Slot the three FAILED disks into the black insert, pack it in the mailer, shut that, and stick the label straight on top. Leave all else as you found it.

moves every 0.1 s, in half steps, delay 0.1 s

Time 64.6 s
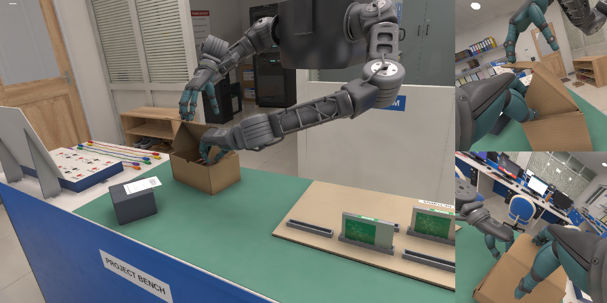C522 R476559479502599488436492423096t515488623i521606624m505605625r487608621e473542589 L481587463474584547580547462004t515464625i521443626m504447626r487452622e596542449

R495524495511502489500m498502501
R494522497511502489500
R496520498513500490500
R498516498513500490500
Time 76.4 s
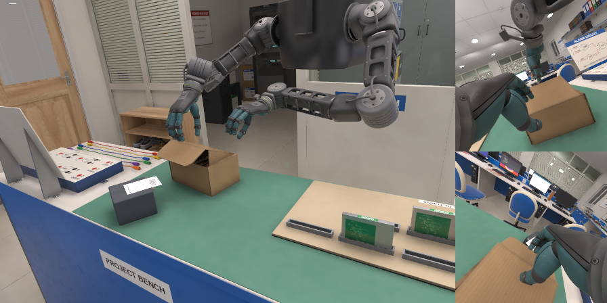C522 R463573475502599487439491422054t515512625i521581625m504581625r487582621e475544590 L498582498445579473551557564051t515486625i521421626m504420625r487420622e601561461

R462484435497502510500i500513500m500513500r500513500 L482538514
R448480417495502511500r500511500 L476550517
R443488423493502509500 L476548517
R438496428491502509500t500498500 L477550519
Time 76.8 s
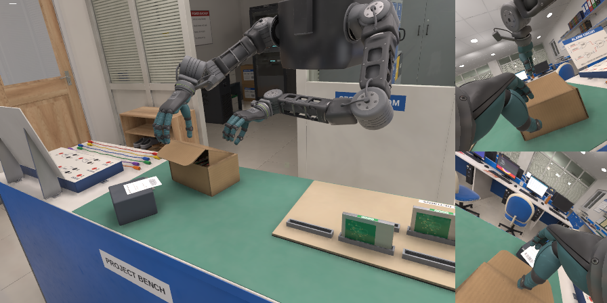C522 R455570463496599485438486423078t515501625i521593625m504594625r487594621e476541581 L494589501445579473551557564051t515486625i521421626m504420625r487420622e599563464

R434506429489500509500e519470440 L480548518
R437516438489500509500 L481542510
R448530449491500509500 L484534502
R468544468 L488528497
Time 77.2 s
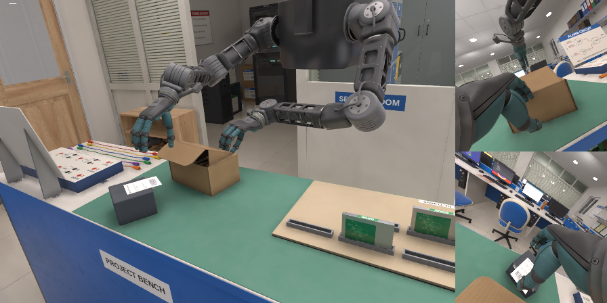C522 R442572449491597479439478424080t515499625i521594625m504594625r487595621e480536568 L490598503445579473551557564051t515486625i521421626m504420625r487420622e596566470

R486552484 L493522495e494498499
R496554498 L493518493
R498552502 L493514493
R500532500 L496510498
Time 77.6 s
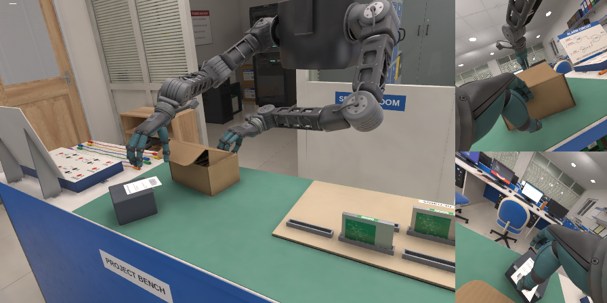C522 R439582446489597478440476424080t515499625i521594625m504594625r487595621e485536563 L488602502445579473551557564051t515486625i521421626m504420625r487420622e595566470

hold
hold
hold
hold
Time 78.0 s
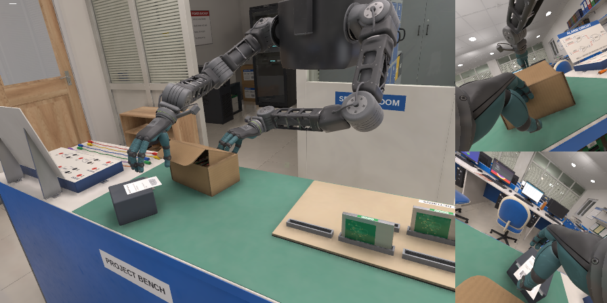C522 R439584446489597478440476424080t515499625i521594625m504594625r487595621e486537562 L488603502445579473551557564051t515486625i521421626m504420625r487420622e595566471

R502512504509500493500
R505520507516500486500
R509518507516500486500
R513510508511500491500
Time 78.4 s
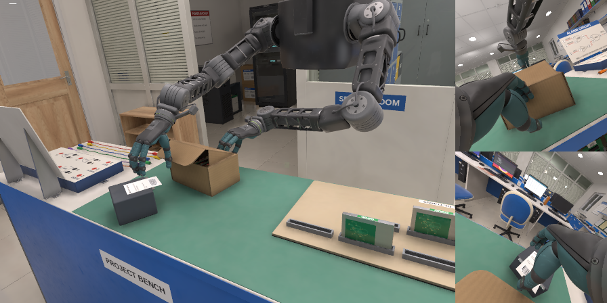C522 R440587447495599485439485423080t515499625i521594625m504594625r487595621e487536560 L488603502445579473551557564051t515486625i521421626m504420625r487420622e595566471

R513508512509500493500
R512508514509500493500
R512508514507500495500t500500499
R514508514507500495500
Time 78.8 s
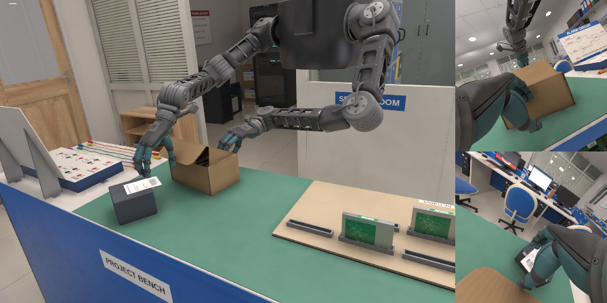C522 R443589450499600491438493422079t515500625i521594625m504594625r487595621e487535559 L488603502445579473551557564051t515486625i521421626m504420625r487420622e595566471

R516506516507500495500
R516502518507500495500t500497500
R518500518504500497500
R516500516504500497500
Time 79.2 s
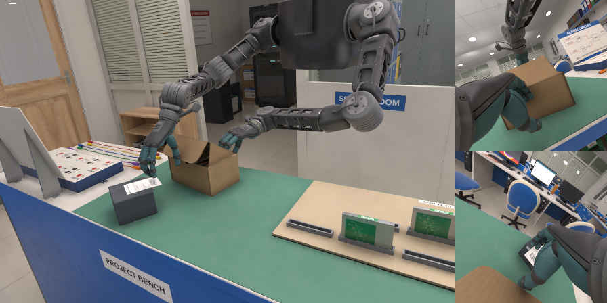C522 R446590453503600495438498422078t515501624i521594625m504594625r487595621e486537561 L488603502445579473551557564051t515486625i521421626m504420625r487420622e595566471

R511500511t500497499
hold
R502500502t500496499
hold
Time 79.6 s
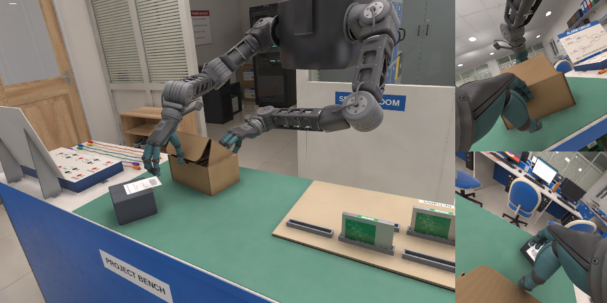C522 R448589455504600497438500422079t515501624i521594625m504594625r487595621e485538564 L488603502445579473551557564050t515486625i521421626m504421625r487420622e595566471

hold
R500500500
hold
R505498505t500497500
R513498512
R516498516502500498500 Lm500499500
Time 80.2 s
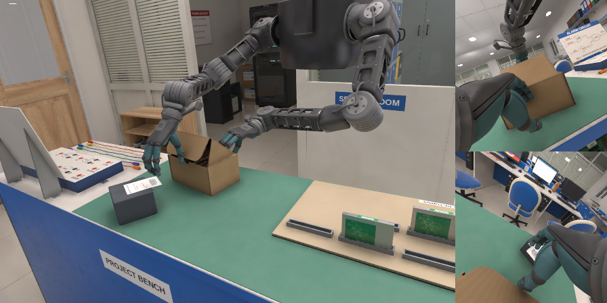C522 R448589455504600497438500422080t515499624i521594625m504594625r487595621e485538564 L488603502445579473551557564050t515486625i521421626m504421625r487420622e595566471

R516498516e488502519
R516496516502500498500
R516498516
R516500516
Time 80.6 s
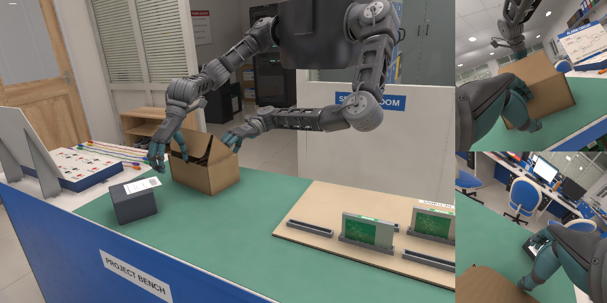C522 R451589458504600498438501422080t515499624i521594625m504594625r487595621e482540568 L488603502445579473551557564050t515486625i521421626m504421625r487420622e595566471

R512500514
R511498511
R509500509
hold
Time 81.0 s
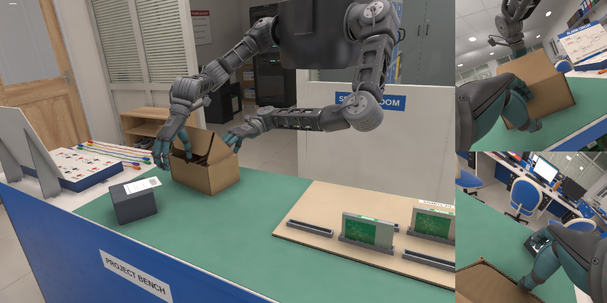C522 R454588461505600498438501422080t515499625i521594625m504594625r487595621e481541571 L488603502445579473551557564050t515486625i521421626m504421625r487420622e595566471

Lm500498501
hold
hold
L500482500m500498500
L498462500502500496500
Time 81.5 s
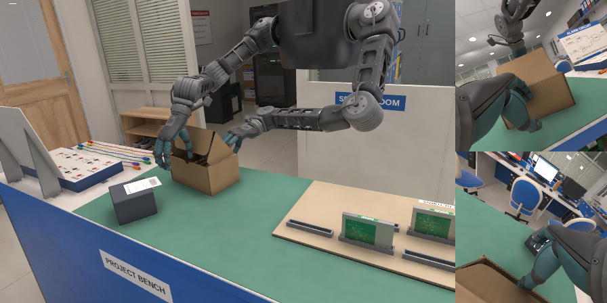C522 R454589462505600498438501422080t515499625i521594625m504594625r487595621e481542572 L488603502445579473551557564051t515486625i521421626m504421626r487420622e595566471

Rt501497499 L493446495507500495500
L487440488511500491500e504502498
L482442482511500491500m500501500e509510507
L477448475511500489500e505512513
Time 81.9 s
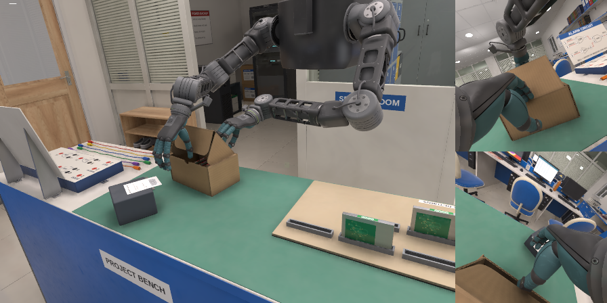C522 R454589462505600498438501422080t515499624i521594625m504594625r487595621e481542572 L486592501449583477553552567051t515486625i521421626m504419626r487420622e595565469

L473450473513500490500e497508512
Rt500498500 L475454473515500490500e492508515
R500502500 L480470479513500490500e494508517
R500504500t500499500 L486490484511500491500m500499500e495512522
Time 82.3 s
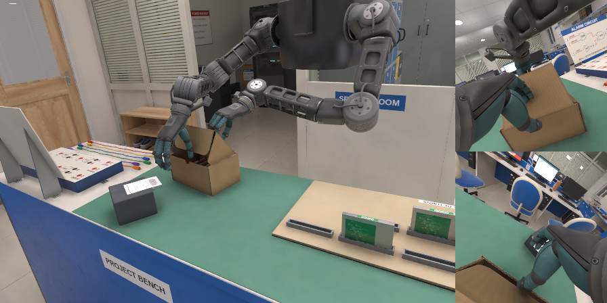C522 R454589462505600498438501422081t515498624i521594625m504594625r487595621e481542572 L482583496455588485557541572050t515486625i521421626m504422625r487421621e594567472

R500506500 L487500488511500491500e500522536
R500506500502500498500 L489504489511500491500m500497500e504532549
R500504500t500497500 L491506491511500491500r501497500e504530553
R498504498502500498500 L491508491509500493500m500496501e502524547
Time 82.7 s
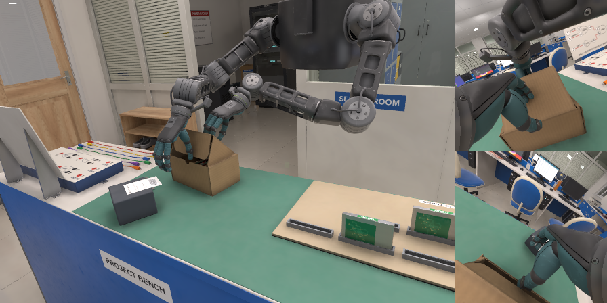C522 R454590462505600499438502422078t515501624i521594625m504594625r487595621e481542572 L480582494461592493559531574050t515486625i521421626m504423625r487422621e594571479

L493510491507500495500r501496501e502516534
Rt500494499 L495512491r500496501e501512524
Rt500493499 L497514494502500498500m499495501e503506512
Rt500491499 Lr499495501e501504506
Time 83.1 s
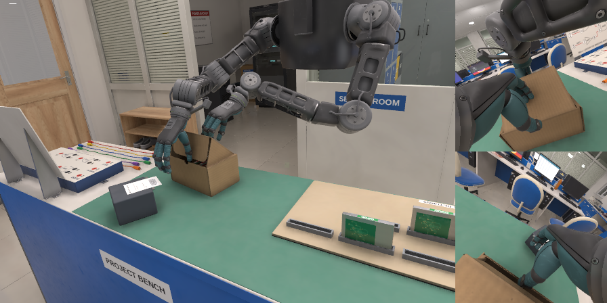C522 R454591461506600499438503422076t515504625i521594625m504594625r487595621e482542571 L479582493463593496560527575050t515486625i521421626m504422625r488422621e594575486

hold
Rt500490498 Lm499494502
Rt501490498 Lr499495501
Rt501489498 Lr499495501
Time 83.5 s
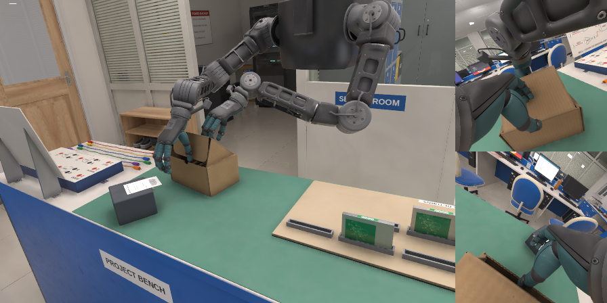C522 R454591461505600499438502422077t515503625i521594625m504594625r487595621e482542571 L479582493463593496560527575050t515486625i521421626m504422625r488421621e594575487

R500494500500500500500 L500510498498500502500r499495501
R500496500498500502500t500489498 L504508502491500507500m499494502
R502498502496500502500 L505508505484500512500r499495501
R503498504496500503500 L503510504482500514500m500495501
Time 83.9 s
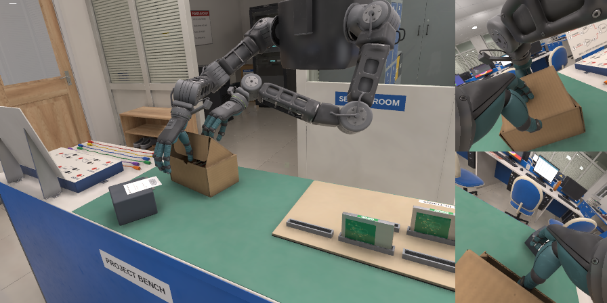C522 R454591461504600497438501422082t515498624i521594625m504594625r487595621e482542572 L479583494460591491559533574051t515486625i521421626m504420626r487419622e595575487

R503498504496500503500t500494498 L502512502482500514500m500496500
R502504502496500503500 L498512498486500512500m500497500r500499500
R500510502496500502500t500496499 L497510496489500509500m500498500r501500500
R500514502498500502500t500498499 L497510496493502505500r501500500
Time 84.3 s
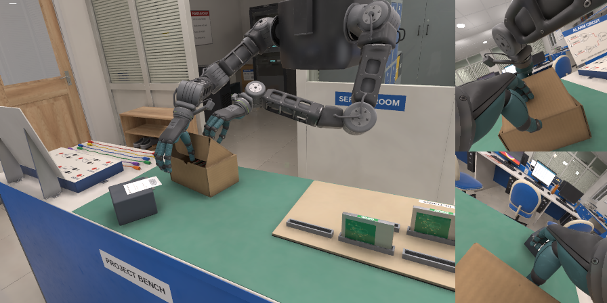C522 R454591462502600494438496422084t516495623i521594625m504594625r487595621e481544574 L479584494452586481555546570052t515486625i521421626m504419626r487418622e599577487

R500512502498500504500t499499499 L496508498m500499500r500501500
R502512502496500503500t499500499 L496508498500500502500
R502510504493500505500t499500500 Lr500502500
R502504504491500507500 L498504500500500500500m500499500r500502500
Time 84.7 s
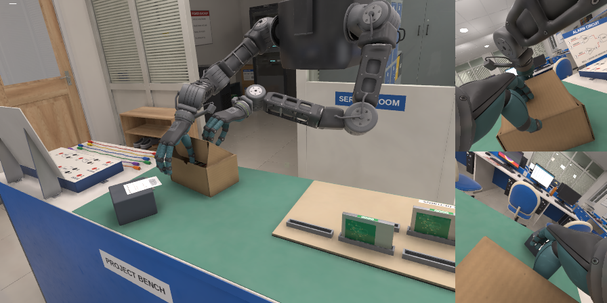C522 R454593462500600491438493422082t515497623i521594625m504594625r487595621e482546575 L478585493450584479554549569051t515486625i521421626m504419625r487418622e599577486

R502500504491500509500t499500500 Lr500502500
R503496504489500509500 Lm501500501
R503494504491500507500t500500499 Lm501500501
R503494504
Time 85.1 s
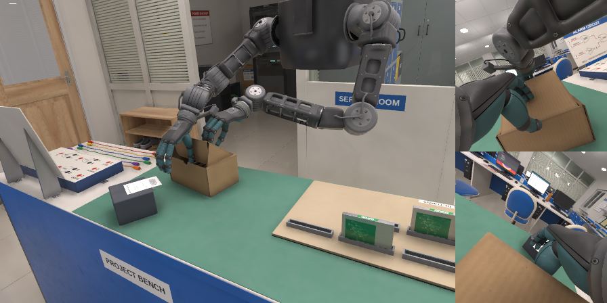C522 R454592462494599484438484423080t514499624i521594625m504594625r487595621e481548579 L478585492450584479554549568051t515486625i521421626m504421625r488421622e599577486

R504494502498500502500t501499500
R502496500498500502500t501499500
Lr500499500
Lm500498501
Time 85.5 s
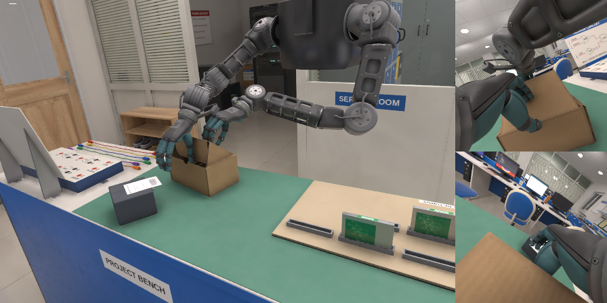C522 R454592462493598483439483423079t514500624i521594625m504594625r487595621e481549580 L478585493450584479554549568050t515486625i521421626m504421625r488421622e599577486

Rt501499500
Lr500498500
R502494500502502500500 L500506498m500497501
R502488500502502498500t502499500
R500484498504502497500 L498506496
R498484496505500495500 L498508496
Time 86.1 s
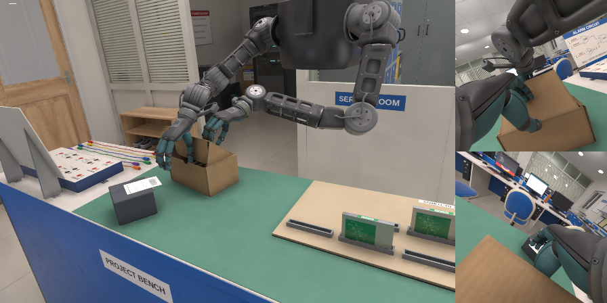C522 R454590462494599484438484423078t515501624i521594625m504594625r487595621e481548580 L478585493450584479554549568050t515486625i521421626m504421625r488420622e599577486

R497484492507500495500 L497508494502502498500r499498500
R493484491509500493500t500497499 L497508494504502497500
R490482487511500491500 L497508494m499497501
R486478486511500491500 L497508494504500497500
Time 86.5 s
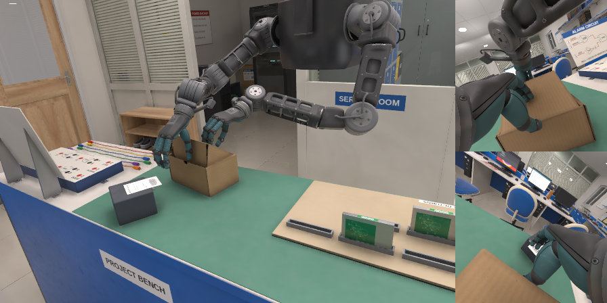C522 R453588461499599490437491423077t516502624i521594625m504594625r487595621e481545576 L478586492451585481555547568051t515486625i521421626m504421625r487419621e599577486

R488470484511500491500t500496500 L497508494505500495500
R490462487511500491500t499498501 L495506493507500495500r500501500
R495456493509500491500t499500501 L495506493507500495500
R504458502507500493500e491470491 L495506495507500495500
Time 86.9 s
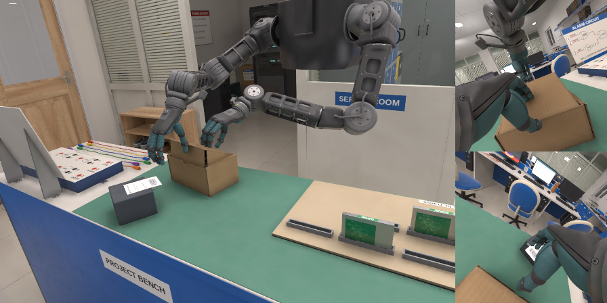C522 R451581458505600498437501422081t515498624i521594625m504594625r487595621e481539569 L477587491453587484557544570051t515486625i521421626m504420625r487419621e598576486

R520474521504500497500 L497506496507500495500m500498501
R529488530 L496506498
R523502525 L498504498502500498500
hold
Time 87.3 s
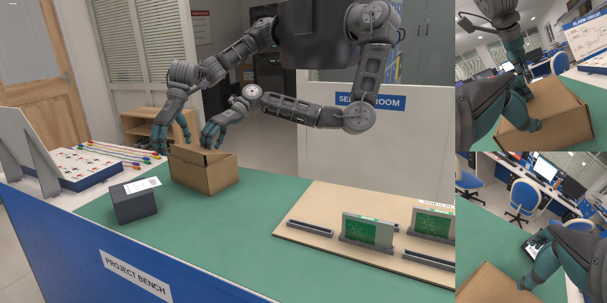C522 R455577462507600500437504422080t515499625i521594625m504594625r487595621e479536570 L477588491456589486558540571051t515486625i521421626m504420626r487420621e597576486

hold
Lm500499500
hold
R503508504 L505498505
R510524513498500502500 L517490512
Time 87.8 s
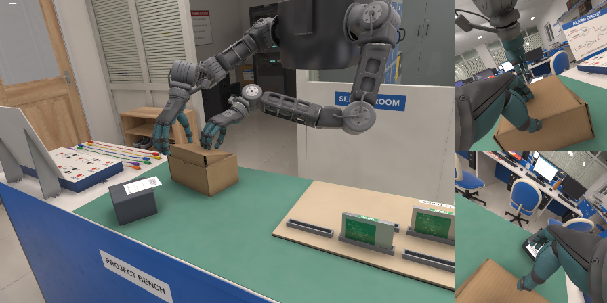C522 R455577463507600500437505422080t515499625i521594625m504594625r487595621e479537572 L477588491456589486558539571051t515486625i521421626m504419626r487420621e597576486

R512536516 L528484516m500501500
R507538509498500504500 L537482511
R500532498496500503500 L541480497
R495530495496500503500 L547480482
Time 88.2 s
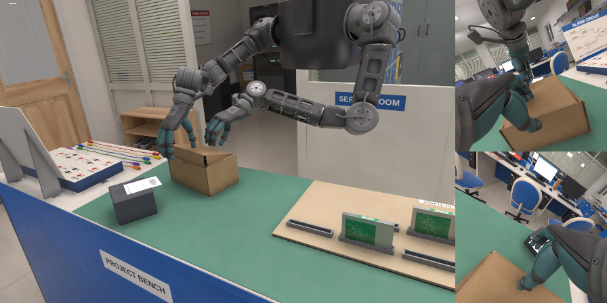C522 R457582465506600499437503422080t515499625i521594625m504594625r487595621e479541575 L482585493456589487558539571051t515486625i521421626m504420626r487420621e600577486

R496532498496502503500 L549482478
R498530498 L551482476
R500526498496500503500t500501500 L550482474
R500520500496500503500 L550482474
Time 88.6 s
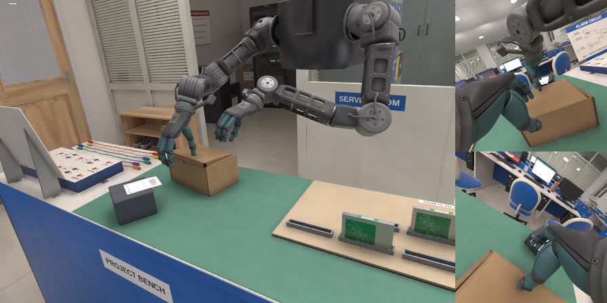C522 R456588464503600496436499423080t515499624i521594625m504594625r487595621e480544576 L491582489456589487558539571051t515486625i521421626m504420626r487420621e609577482

R500516502496500503500t501502500 L551482476
L551482476
R500506500 L539486481
L520494488
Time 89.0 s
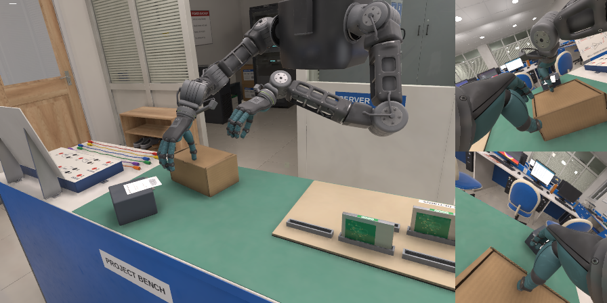C522 R456591464502600494437496423081t515499624i521594625m504594625r487595621e481545577 L501578484456589487558539571051t515486625i521421626m504420626r487420621e618576477

L504498498
Rt501503500
hold
R500500500t501504501 L501500494498500502500
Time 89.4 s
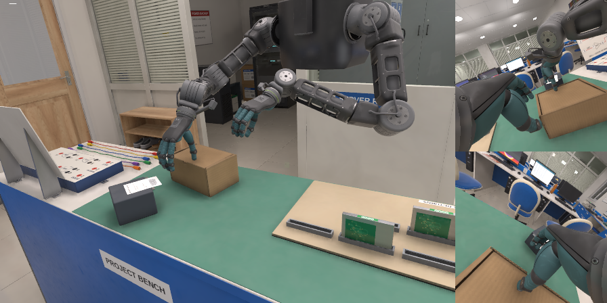C522 R456591464502600494437496423081t515498624i521594625m504594625r487595621e481545577 L504577483456589487558539572051t515486625i521421626m504420626r487420621e621575476

R500492500 L493500457489500509500
R500478500 L488498418480500518500
R497456496t500501500 L486494400473504521500
R491438493t500498500 L491492406473508521500
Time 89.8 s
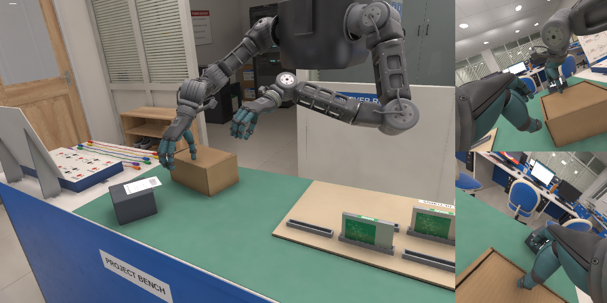C522 R456590464502600494437496423078t516502625i521594625m504594625r487595621e480545577 L502577475451585481555547569051t515486625i521421626m504420626r487420621e624574473

R489428493 L496490417472512519500
R489430495t499498500e485466490 L499490427474514517500
R492452497 L499492456482510512500
R496480500
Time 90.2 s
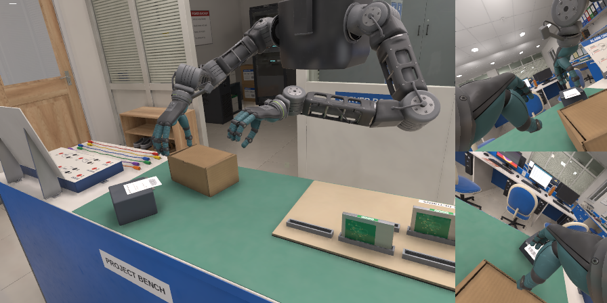C522 R454576463501600493436496423080t515500625i521594625m504594625r487595621e478540575 L501574457439573470552566554051t515486625i521421626m504420626r487420621e632568465

hold
L502502502
R500500498
hold
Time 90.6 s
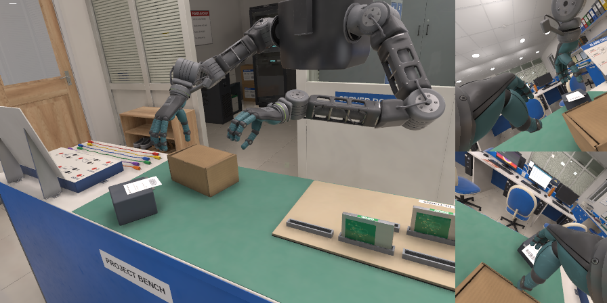C522 R454574463501600494436496423080t515499625i521594625m504594625r487595621e477538575 L501574455436571469552569551051t515486625i521421626m504420626r487420621e634567465

hold
Rt500499500i500502500m500501500r500499500
Rt500495500i501506500m500504500r500483498
Rt500491499i502509499m501508500r501455481
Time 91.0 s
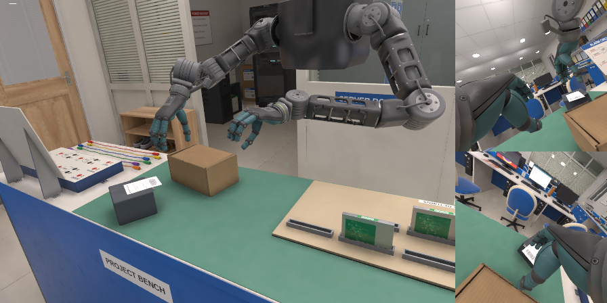C522 R454574463502600494436496423081t515499625i521595625m504595625r487594621e477538575 L501574455436571469552569551051t515486625i521421626m504420626r487420621e634567465

Rt500490498i502509499m502510500r502449456
Ri502506499m502508500r503466450
Rr502488468
hold
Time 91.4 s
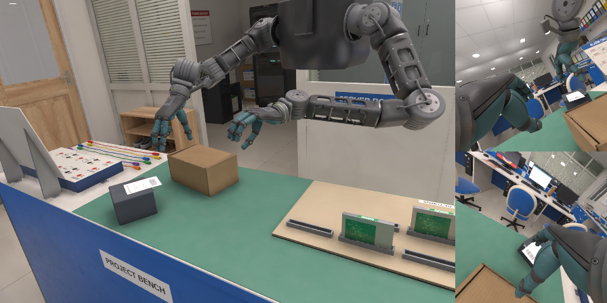C522 R454574463501600494436496423096t515488623i524606624m506605625r490540575e477538575 L501574455436571469552569551051t515486625i521421626m504420626r487420621e634567465

Rm500501500r500500495
hold
hold
hold
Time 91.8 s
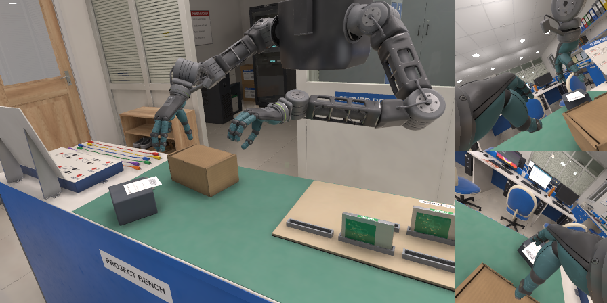C522 R454574463501600494436496423096t515488623i524606624m506606625r490540567e477538575 L501574455436571469552569551051t515486625i521421626m504420626r487420621e634567465

R498502500498504504500t500517502i500488501m500488500 L500494480489510505500
R496504498495506509500 L501490460481520508500
R494506497493508511500t500515501i500487500m500489500 L504490454477526509500
R497506496492510513500t500510500i500489500m500488500 L504490464477528507500
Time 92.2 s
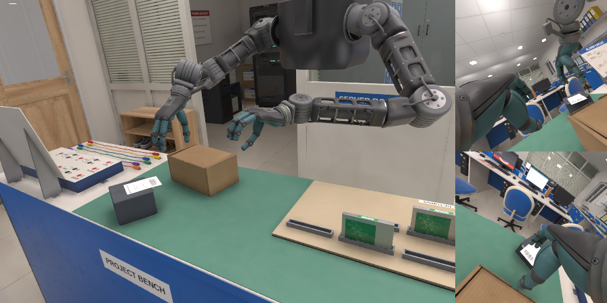C522 R453574462497600491435492425078t515502625i524594626m506596625r490540566e477539575 L500573450431566469553575540051t515486625i521421626m504420626r487420621e636565462

R494506499492510513500t500511500i500488500m500488500 L505494474479530504500
R494506497491508511500t500513500i500488500m500488500 L504496480480532500500
R495504495491508511500t500511500i500488500m500488500 L506498483482532498500
R494506497493510511500t500509500i500488500m500488500 L506498487484532496500
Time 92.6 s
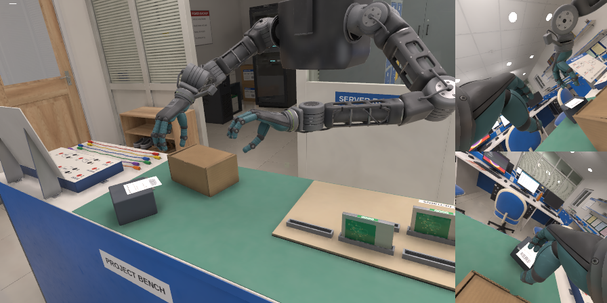C522 R452575462489598486431482430051t515515625i524580625m506582626r490540566e478541577 L501571445424560475558580517051t515486625i521421626m504420626r487420621e642559458

R496506498492510513500t500498500i500499500m500498500 L505502489487532494500
R494506497492510513500t501508498i499495499m500495498r500501498 L505502489487532492500
R495504495492508513500t500503500i500497500m500495500r500501500 L505504489489534489500
R494506497493508511500t500504500m500495500 L507504489490534487500
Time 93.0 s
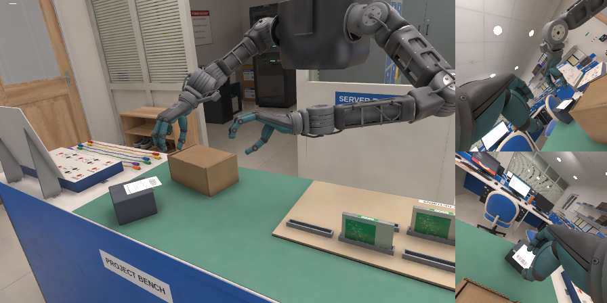C522 R450576461479596481429472436036t515522624i523572625m506574625r490540565e479544577 L502571443422562486563578496051t515486625i521421626m504420626r487420621e644555455

R496508498493510511500i501500500m500500501r500500501 L506506485492532483500
R496506498493510511500t501514497i499493499m500494498r500500498 L506506485492530481500
R494506497493510511500t500501500i500499500m500499500r500499500 L504502480494528479500
R492506497491508511500 L505502478497528477500
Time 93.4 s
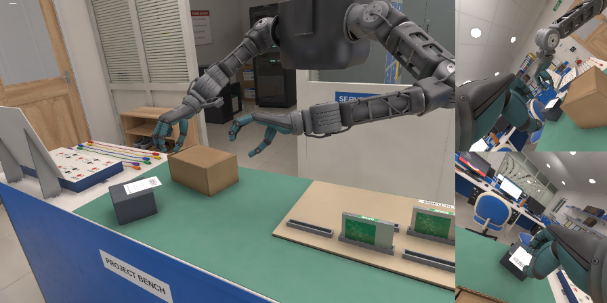C522 R449577460470593478427463442023t515529623i523567625m506568624r490541565e481546577 L504573441429570499568569477051t515486625i521421626m504420626r487420621e642547449

R494508497490508513500 L503498476497526475500e468454468
R494506497492510513500 L503494476499526474500e463456471
R495506495493510511500 L501490476501524472500e457460475
R495504495493510511500 L499486478504522470500
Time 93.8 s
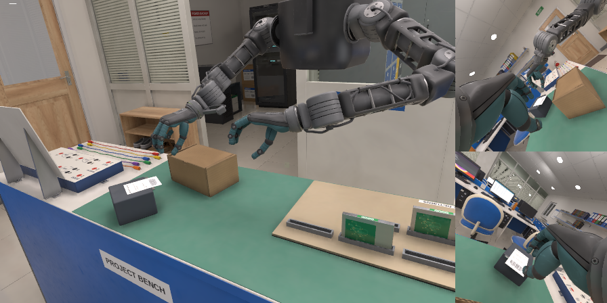C522 R448578459461589475427454449029t515525624i524569625m506569625r490540566e483548576 L505573436443581510573557463051t515486625i521421626m504420626r487420621e636538443

R494506497492510513500 L496482483504520468500
R494506497492510513500 L497480490506518466500
R494508497493508511500 L498476496508518467500
R494506497493508511500 L500474500508516469500
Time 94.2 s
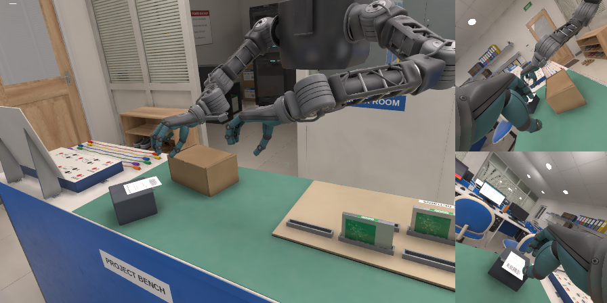C522 R446579458452583473428445457029t515525624i524569625m506569625r490540566e485550575 L505570433464591520578541454051t515486625i521421626m504420626r487420621e626532439

R494508497493510511500 L501472506508516469500
R494506497491510511500 L503476506506514470500
L503482504504510482500
R498500500498502504500
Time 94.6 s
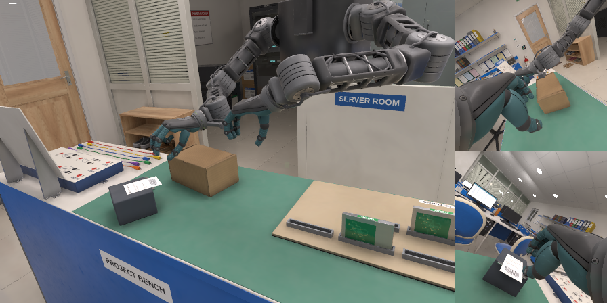C522 R445580458444578471430437465029t515525624i524569625m506569625r490540566e488551572 L507564434486595527580527447051t515486625i521421626m504420626r487420621e615526438

L502500502500500498500
hold
hold
hold
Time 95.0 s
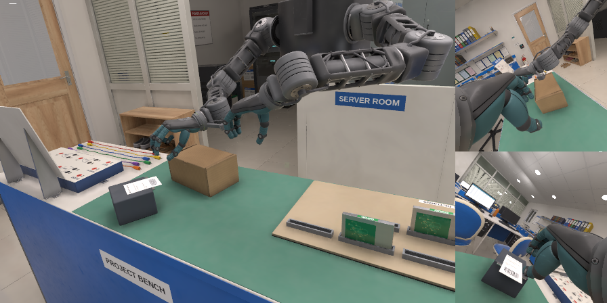C522 R445580458444577471431437465029t515525624i524569625m506569625r490540566e488551572 L507564435487595528580526447051t515486625i521421626m504420626r487420621e614525437

R489524495
R479548487e510496483
R474562485500498500500
R476556485
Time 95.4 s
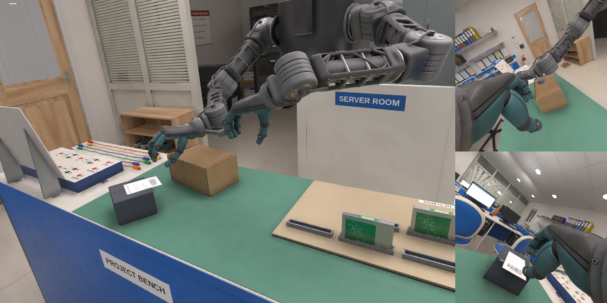C522 R442586456444578471431437465029t515525624i524569625m506569625r490540566e489551570 L507564435487595528580526447051t515486625i521421626m504420626r487420621e614525437

R479550489
R487542492
R487530492
R485520492
